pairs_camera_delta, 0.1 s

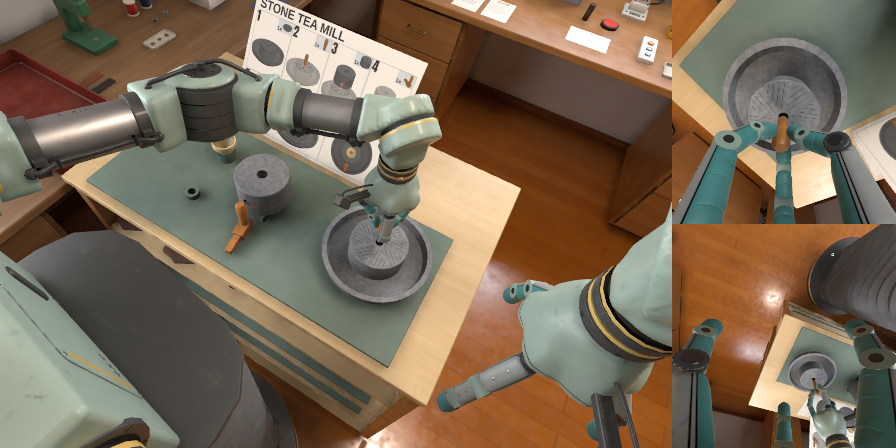R 183 146 397, -7 54 84, -77 -56 30, 142, tips 0 -82 147, 71 41 147, -71 41 147. L 87 2 730, -3 56 83, -80 -51 31, 14, tips 0 12 146, 15 -9 146, -13 -8 146. Base. Camera 1525, 7 -54 -84

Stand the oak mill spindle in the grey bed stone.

R: position x=+0 y=+0 z=+0 rotation rx=-0.1 ry=+0.0 rz=+0.0 | L: position x=-1 y=+2 z=+4 rotation rx=+0.6 ry=+0.6 rz=-0.3 grip=-14 thumb thumb_x=+0 thumb_y=-13 thumb_z=-7 index index_x=-18 index_y=+10 index_z=-10 middle middle_x=+20 middle_y=+10 middle_z=-12 | base forward=+0 left=+0 turn_left=+0.0
